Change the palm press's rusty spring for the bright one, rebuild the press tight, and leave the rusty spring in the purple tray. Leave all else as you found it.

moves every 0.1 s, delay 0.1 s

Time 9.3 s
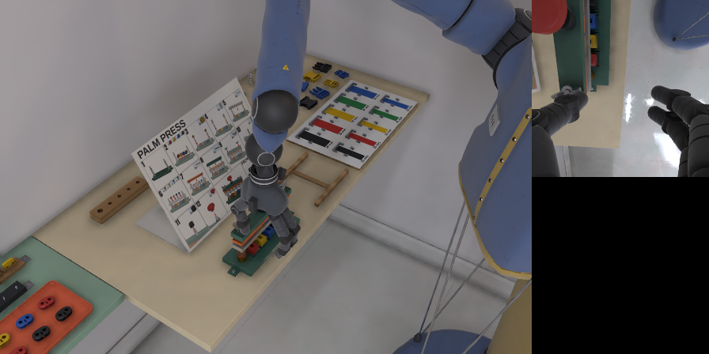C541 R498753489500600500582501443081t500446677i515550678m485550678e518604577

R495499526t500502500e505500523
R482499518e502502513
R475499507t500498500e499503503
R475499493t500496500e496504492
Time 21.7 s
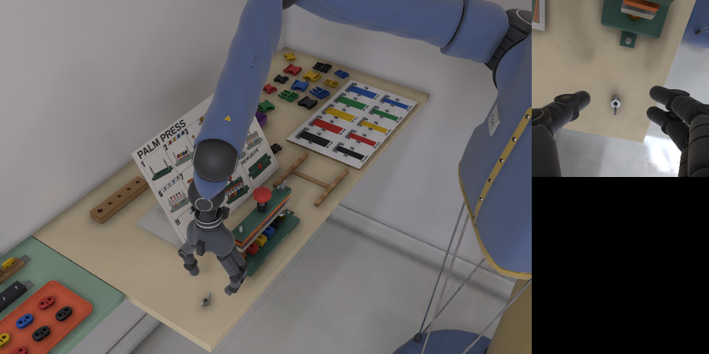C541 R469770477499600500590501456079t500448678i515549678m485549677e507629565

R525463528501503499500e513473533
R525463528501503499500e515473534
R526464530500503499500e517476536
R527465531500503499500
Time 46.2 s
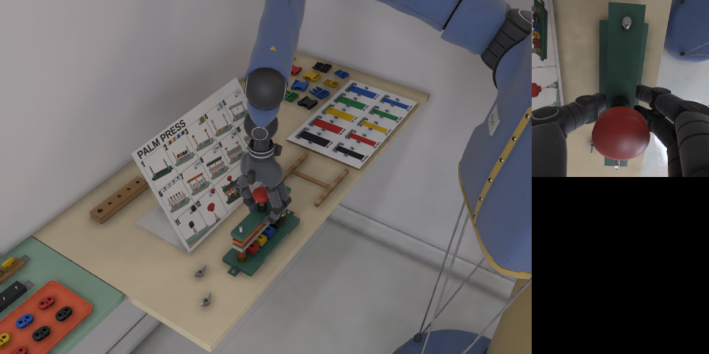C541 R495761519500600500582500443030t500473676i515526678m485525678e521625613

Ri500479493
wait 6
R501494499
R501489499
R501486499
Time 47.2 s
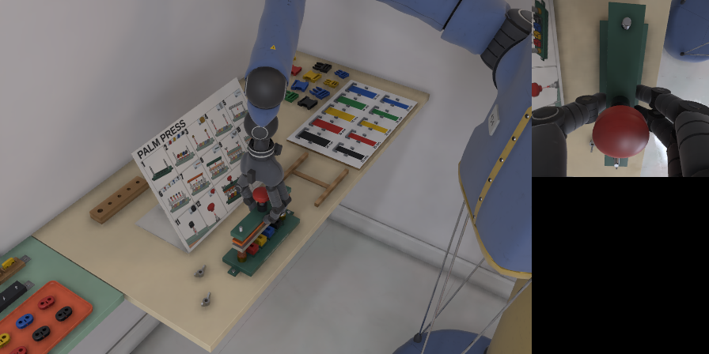C541 R495760519500600500582500443030t500473676i515525678m485525678e521625613

R501483499
R501480499
R501479499
R501485499
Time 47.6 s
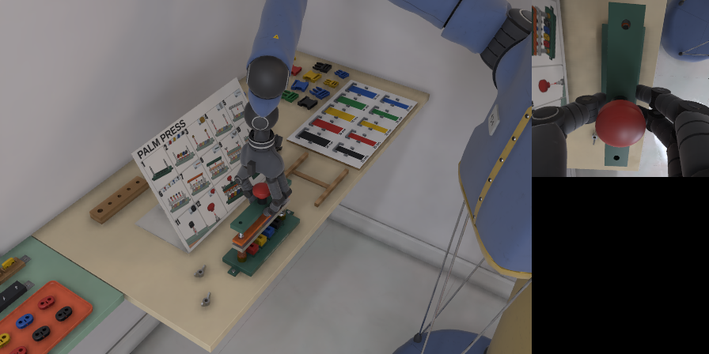C541 R495753519500600500582500443030t500473676i515525678m485525678e523621614

Re501496498
hold
hold
hold
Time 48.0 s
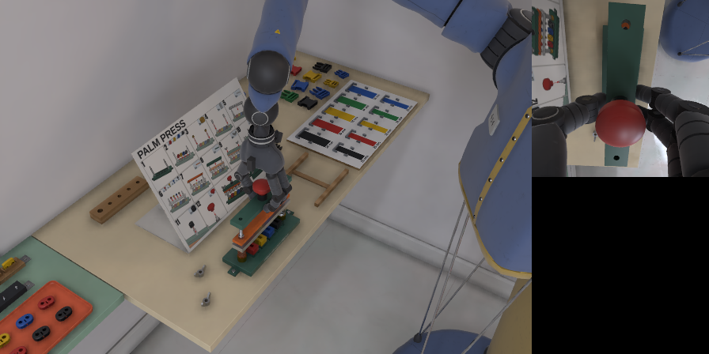C541 R495751519500600500582500443030t500473676i515525678m485525678e524619614

hold
R506495507501496500500
R512492515501491500500
R516489521500486500500e515492521
R517487523500483500500e518490525
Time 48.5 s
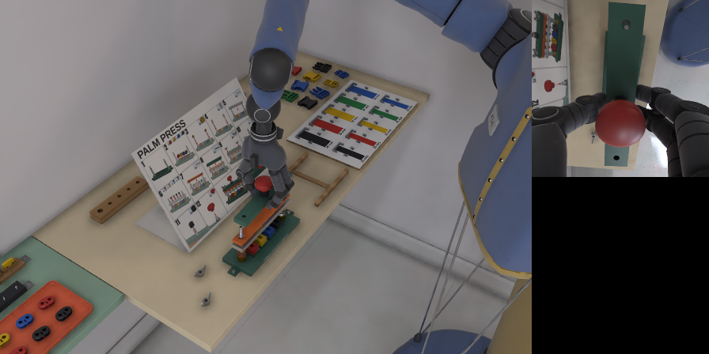C541 R498750523500600501586500448030t500473676i515525678m485525678e526618617

R517487522500481500500e518491524
R516489521500481500500e518492522
R515492520500482500500
R514494519501482500500
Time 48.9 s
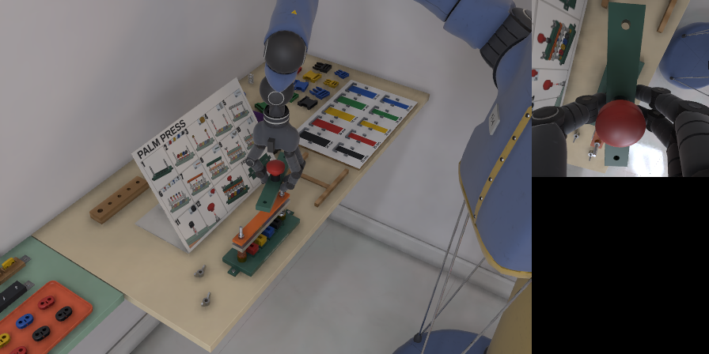C541 R504746533500600500596500473030t500473676i515525678m485525678e534613627

R514498519501482499500
R514502518500481499500
R513505518500481500500
R513507517501482500500e510505515
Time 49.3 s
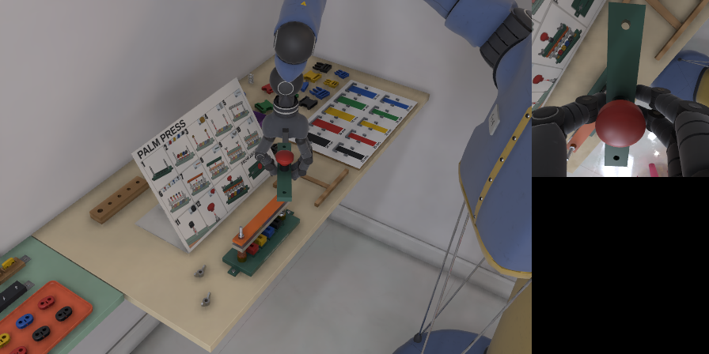C541 R510746541500600500600500501030t500473676i515525678m485525678e540613635

R512509515501482500500e508505513
R511511514500482499500e508507513
R511512513500482499500
R511514513500481500500
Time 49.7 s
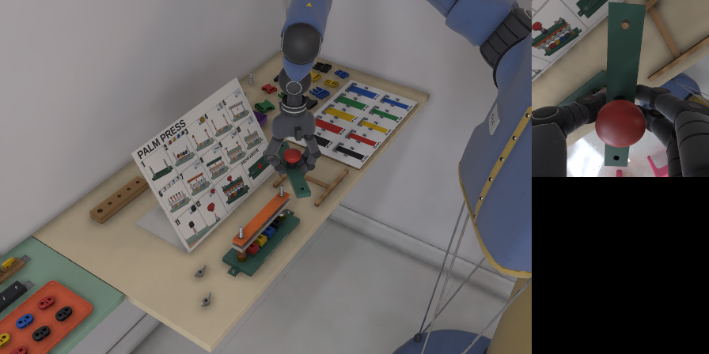C541 R515750549500600501596500528030t500473676i515525678m485525678e544615641

R511515513500481500500e506518515
R511515513500482500500e507530521
R511517513500482500500e507530520
R511518514500482500500
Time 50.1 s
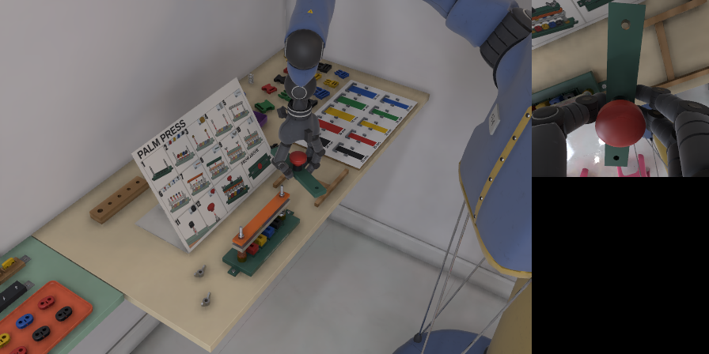C541 R519758555500600501584499554030t500473676i515525678m485525678e546623647

R512519514501482500500
R513520515501482500500e510526519
R513518514500484500500e514532523
R511514513500489500500e514525521
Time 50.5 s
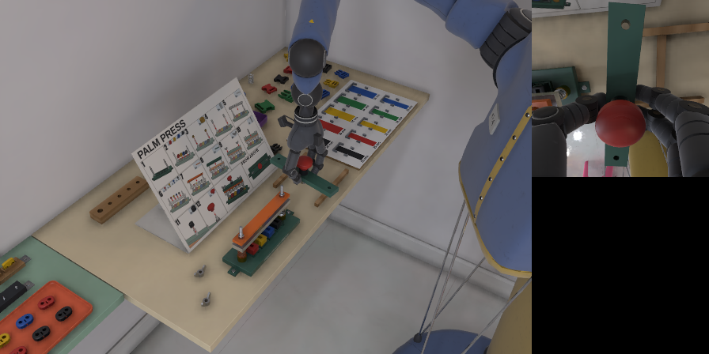C541 R524767562501600501566499575030t500473676i515525678m485525678e549632653

R507506508500494501500e509512510
hold
R501498498
hold
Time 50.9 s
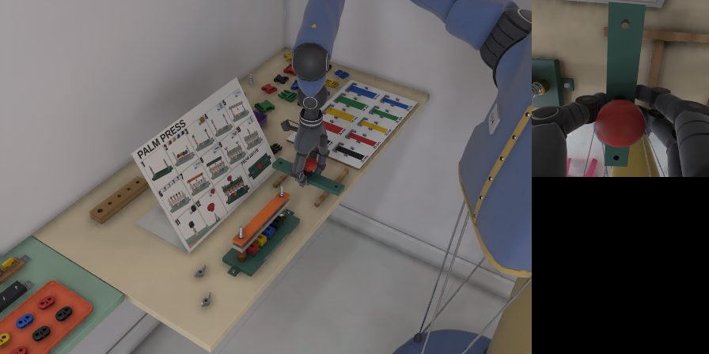C541 R527772566500600501557499582030t500473676i515525678m485525678e552639658

hold
hold
R501498500
hold
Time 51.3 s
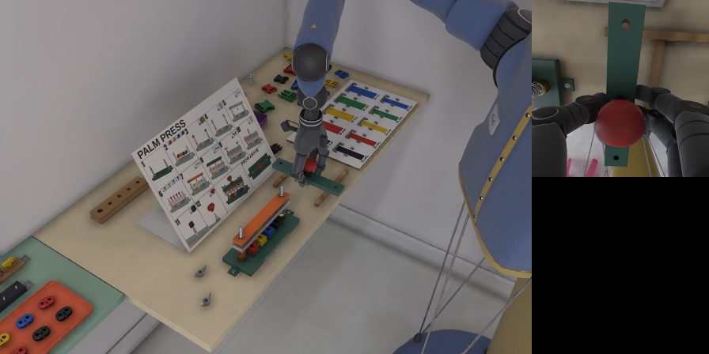C541 R527772566500600501557499582030t500473676i515525678m485525678e552639658

hold
hold
R501505499
R500513499501500499500
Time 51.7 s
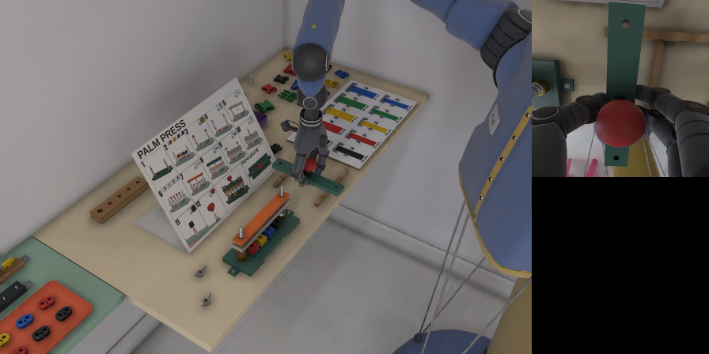C541 R527772566500600501558499582030t500473676i515525678m485525678e552639658

R500518499
R500517498
R501514499
R501509499
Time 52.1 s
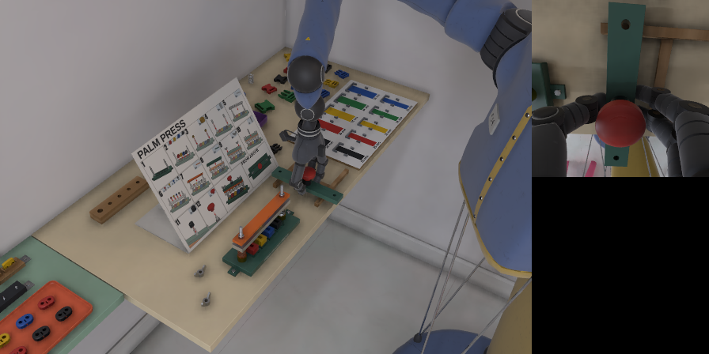C541 R527781566501600502558498582030t500473676i515525678m485525678e549644657

R501505499e500504500
R501503499e500502499
hold
R501499499
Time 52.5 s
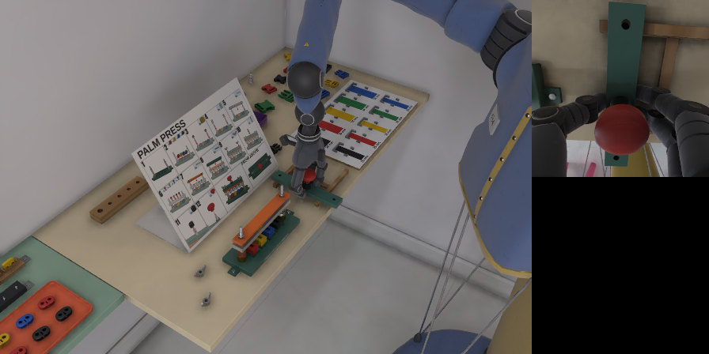C541 R526784566501600502557498582030t500473676i515525678m485525678e548646656

hold
hold
R501498499
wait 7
Rt500518494i500485496m500485496
Rt500505499i500495499m500496499
Rt500499500i500501500m500501500
R501499499t500498500i500502500m500502500
Rt500497500i500503500m500503500
